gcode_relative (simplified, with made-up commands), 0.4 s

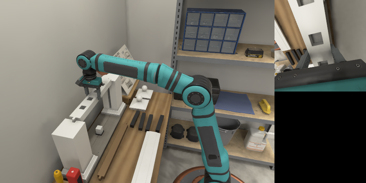R 632 483 1049, -1 0 -100, 70 71 0, 58. Base. Camera -238 686 1637, 73 -41 -54, -50 -87 -1

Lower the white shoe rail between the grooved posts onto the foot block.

G91 G1 X0.1 Y0.2 Z-80.2 A0.0 B0.0 C0.0 S47.5
